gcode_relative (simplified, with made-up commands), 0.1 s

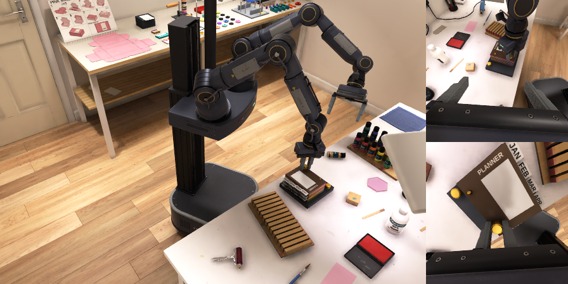R 510 -173 842, -1 0 -100, -84 -54 1, 19. L 590 16 1013, -6 -72 -69, -98 17 -10, 110. Base. Camera 623 -1262 1826, -35 69 -64, 89 45 0

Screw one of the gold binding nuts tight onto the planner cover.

T1 G91 G1 X-0.5 Y0.3 Z0.1 A0.2 B-0.4 C-6.3 S0.5
